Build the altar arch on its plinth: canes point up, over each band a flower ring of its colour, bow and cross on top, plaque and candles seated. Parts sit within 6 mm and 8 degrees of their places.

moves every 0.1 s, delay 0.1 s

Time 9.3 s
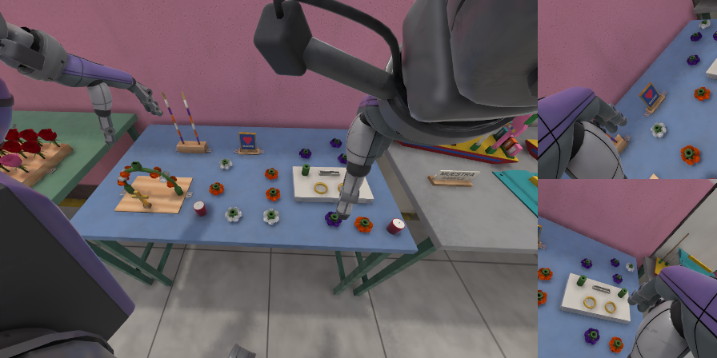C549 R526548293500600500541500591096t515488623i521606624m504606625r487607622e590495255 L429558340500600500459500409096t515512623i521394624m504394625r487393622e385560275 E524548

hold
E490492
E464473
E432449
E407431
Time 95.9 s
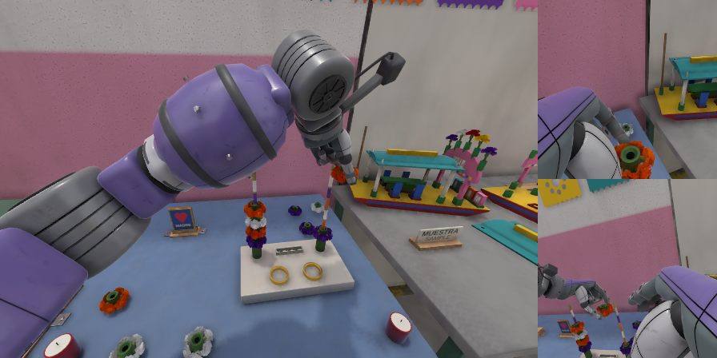C526 R585512285423563509495480598096t515488623i521606624m504606625r487607622e621535200 L536537343549587504505502400027t515482624i515425625m507456564r490458558e451531294 E494526

L498495529e503484498
L498498517e502490499
Le501497500
L500502500500499500500
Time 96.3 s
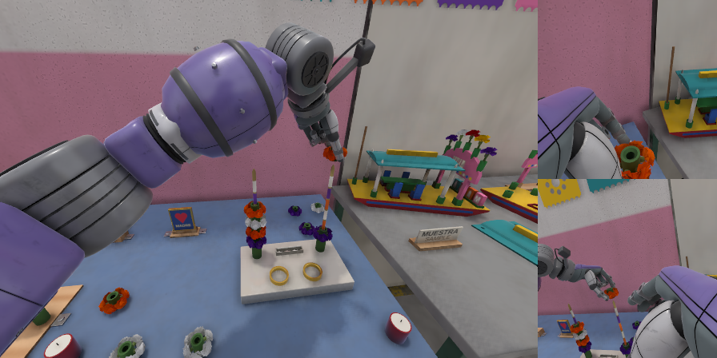C526 R585512285423563509495480598096t515488623i521606624m504606625r487607622e621535200 L535534354550587504503502400027t515482624i515425625m507456564r490458558e452526293 E494526

hold
hold
L501509499
L501519498501500501500
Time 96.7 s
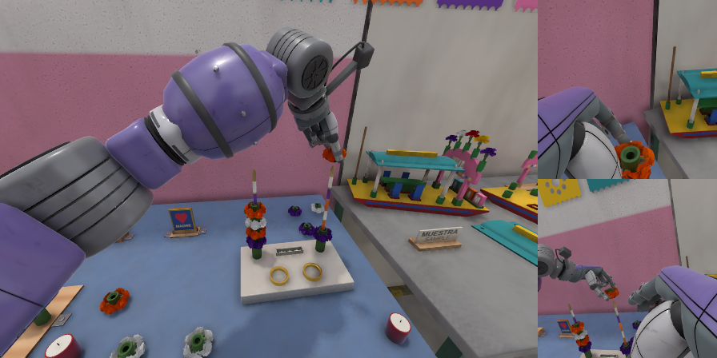C526 R585512285423563509495480598096t515488623i521606624m504606625r487607622e621535200 L535535354550587504504502400027t515482624i515425625m507456564r490458557e452528293 E494526

L501529499
L500535500
L499542500e489523501
L499545500
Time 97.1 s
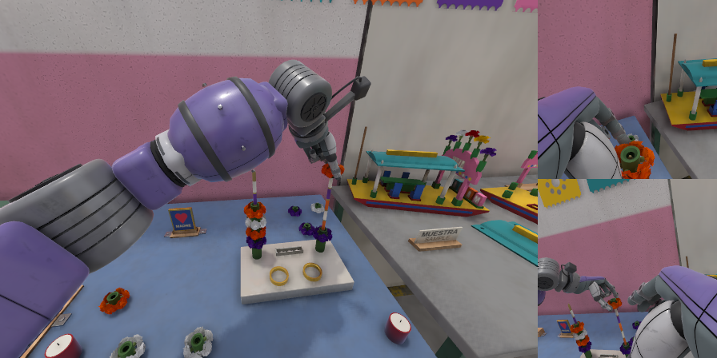C526 R585512285423563509495479598096t515488623i521606624m504606625r487607622e621535200 L535548353549587505504503400026t515482624i515425625m507456564r490458558e449536294 E494526

L499545500
L500545500
L500546500
L499545500t500495500i500505500e495523497
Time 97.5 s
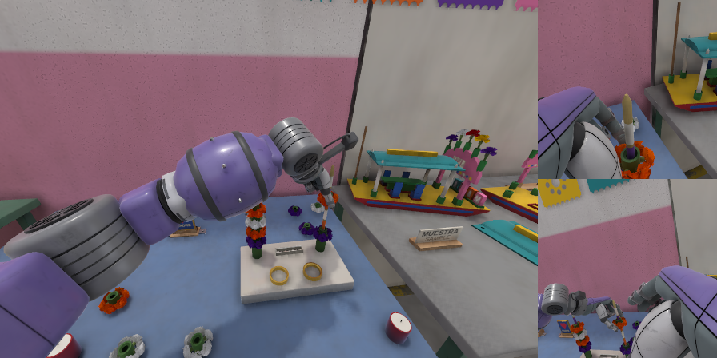C526 R585512285423563509495479598096t515488623i521606624m504606625r487607622e621535200 L535568353549587505504503400026t515482624i515425625m507456564r490458558e446548293 E494526

L499537500t500498500i500502500e496517497
L500527500t500501500i500499500
L500515500t500501500i500499500
Lt500502500i500498500
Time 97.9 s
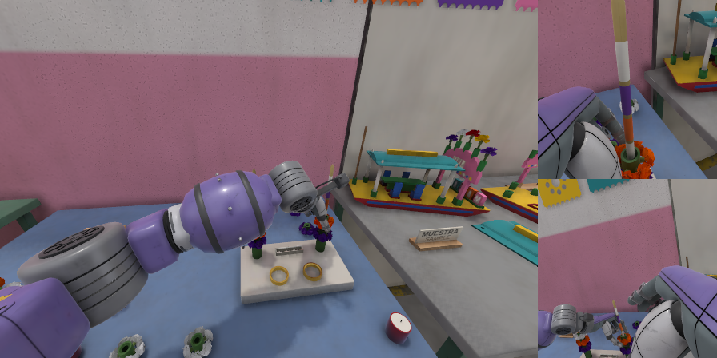C526 R585512285423563509495480598096t515488623i521606624m504606625r487607622e621535200 L535583353549587505504503400028t515483624i515424625m507456564r490458558e445554292 E494526

L500500500t500502500i500498500
Lt500506500i500494500m500500502r500500501
Lt500508500i500492500m500501505r500501505
Lm500500506
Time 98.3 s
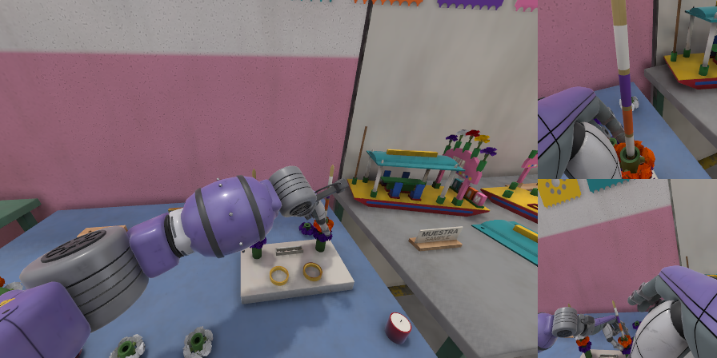C526 R585512285423563509495480598096t515488623i521606624m504606625r487607622e621535200 L535583353549587505504503400034t515487624i515419625m507456565r490458558e445554292 E494526

Lm500500506r500501506
Lm500500505
Ri499500500m500493500r500499500 Lr500500503
Ri497500500m500467494r500480501
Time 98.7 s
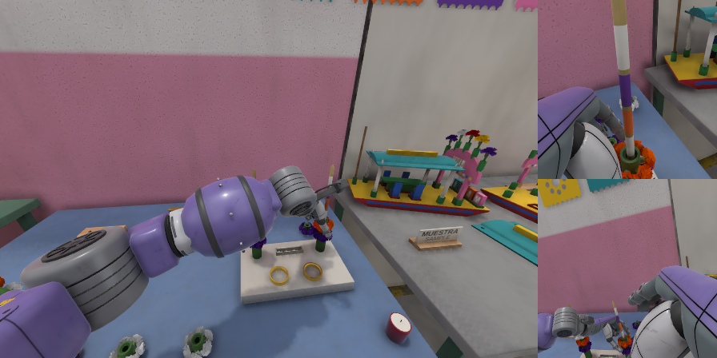C526 R585512285423563509495480598096t515488623i521606624m504606625r487607622e621535200 L535583353549587505504503400042t515492624i515414625m507456573r490460565e445554292 E494526

Ri495500500m501444473r501448487 Lr500500501
Ri495500500m502449457r502437457
Rm501472460r502457447
Rr502485460
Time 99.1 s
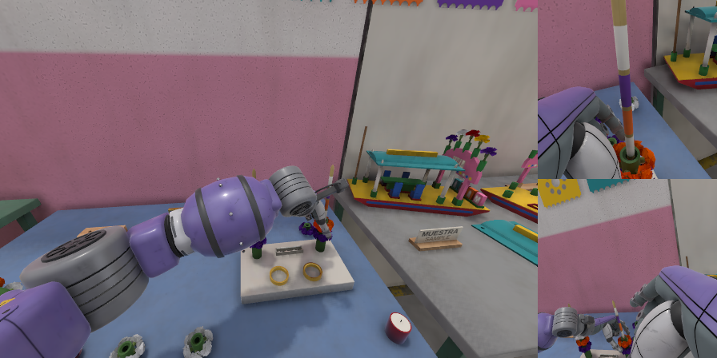C526 R585512285423563509495480598073t515488623i516605624m505547592r489545595e621535200 L535583353549587505504503400042t515492624i515414625m507457574r490459566e445554292 E494526

Rm501497491r501498486
Rm501499495r500500495
Rr500501497
Rr500501497
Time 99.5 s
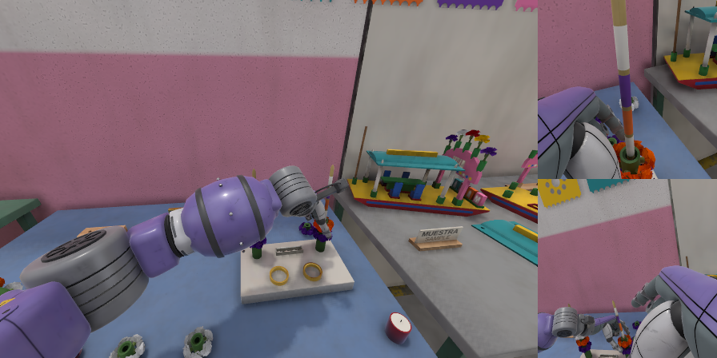C526 R585512285423563509495480598072t515488623i515605624m506543576r490539568e621535200 L535583353549587505504503400042t515492624i515414625m507457574r490459566e445554292 E494526

hold
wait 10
R487508502500497499500t500503501i500492502 L486497499
R473516505500494498500t500508502i500486502 L472492499
R461522507500492496500t500511501i500484501 L468479500500500499500
